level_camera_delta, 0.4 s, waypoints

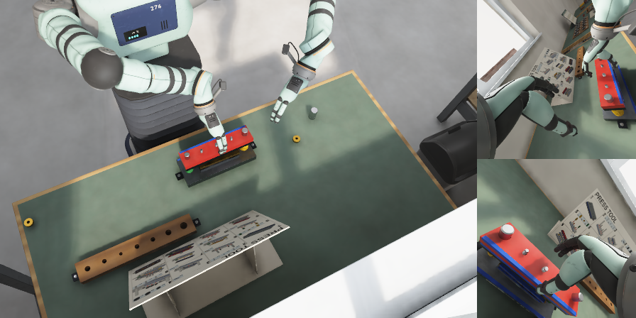R -21 1083 606, -1 100 0, 44 1 -90, 69, tips 12 -2 104, 20 80 105, 5 79 105. L 162 965 643, -13 98 -11, 46 16 88, 69, tips 13 2 105, 20 -80 105, 5 -81 105. Base. Camera 1229, 4 89 45, 100 -4 0

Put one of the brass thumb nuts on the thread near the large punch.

R500501499500500500492t500491499i493508499m500458458 L500500500500500500501t500501500i500499500m500500500 B500500500
